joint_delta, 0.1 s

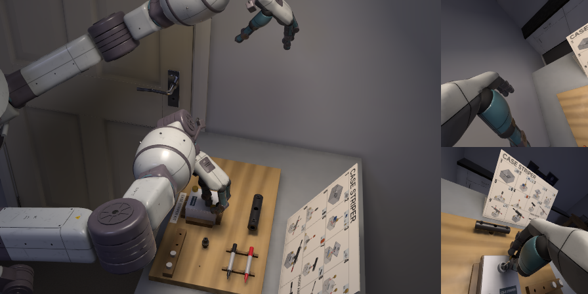R joints 142 26 -103 103 71 -103 123, 773 -56 96, 3 -2 -100, 64 -77 3, 7, tips 21 44 153, 34 70 154, 9 72 155. L joints 150 12 -67 37 53 -105 9, 940 195 477, -16 34 -93, -99 -4 16, 119, tips 21 14 152, 30 -130 154, 6 -130 154. Torso joints 294. Base. Camera 548 -1090 1157, 17 76 -63, 98 -17 6

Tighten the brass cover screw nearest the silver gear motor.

R500499499499500500497493t502509497i499496499m500495498 Lt500500500 B500500500
